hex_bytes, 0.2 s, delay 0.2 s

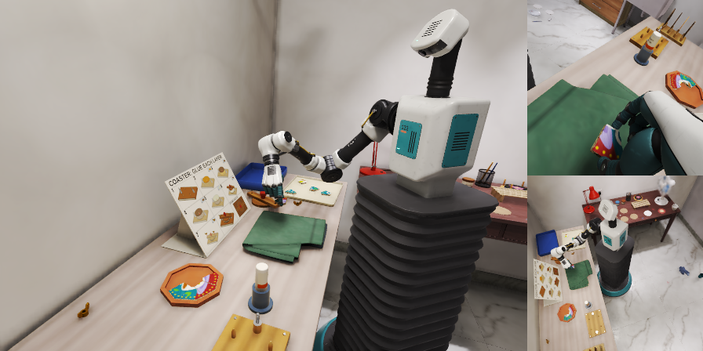R 86 457 1005, 26 97 3, -11 6 -99, 26, tips 15 19 124, 15 74 126, 6 45 64, -10 42 57, -22 41 52. Base. Camera 588, 1 34 94, 100 -4 0

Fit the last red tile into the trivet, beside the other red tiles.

7FD8017F6801806808E42800800800800800800800800800800800800800800800800800800
